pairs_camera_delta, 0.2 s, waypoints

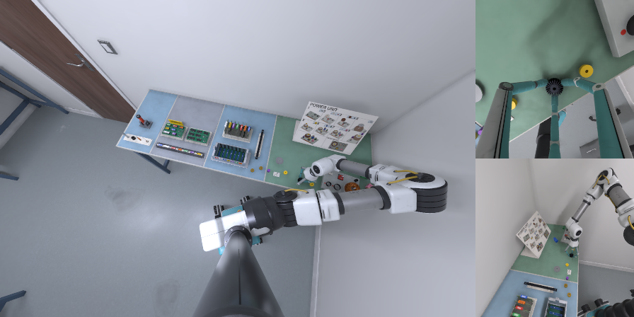R 432 147 1077, 1 36 93, 15 92 -36, 32, tips 0 -23 199, 19 11 199, -19 11 199. Base. Camera 1926, -1 -36 -93

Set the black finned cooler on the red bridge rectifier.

position x=+0 y=+0 z=+0 grip=-15 thumb thumb_x=+0 thumb_y=+12 thumb_z=-3 index index_x=-16 index_y=-10 index_z=-6 middle middle_x=+14 middle_y=-8 middle_z=-5 | base forward=+0 left=+0 turn_left=+0.0
